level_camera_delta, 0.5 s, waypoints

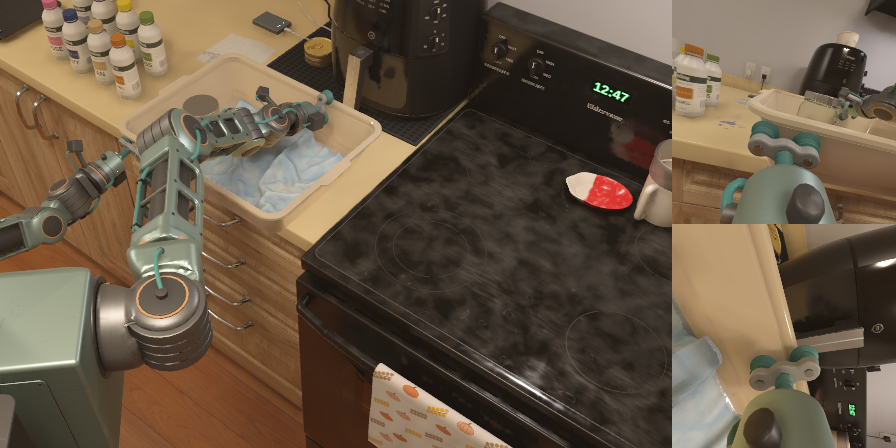R -19 1049 1348, 59 33 74, 21 -95 25, 40. L -415 1067 1250, 60 -12 79, 80 0 -61, 40. Camera 1127, 0 73 69, 100 0 0

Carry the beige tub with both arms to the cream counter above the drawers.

R485466482504490498500 L480498473498498500500
